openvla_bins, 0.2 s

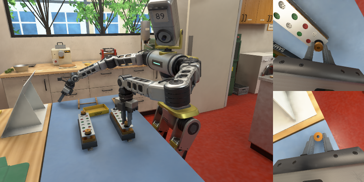R -573 65 1362, -58 80 17, -15 -31 94, 25. L -48 154 898, 1 95 31, 78 19 -60, 25. Base. Camera 513, -1 -95 -31

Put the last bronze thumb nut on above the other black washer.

138 110 116 127 130 127 0 128 128 128 128 128 128 0 128 128 128
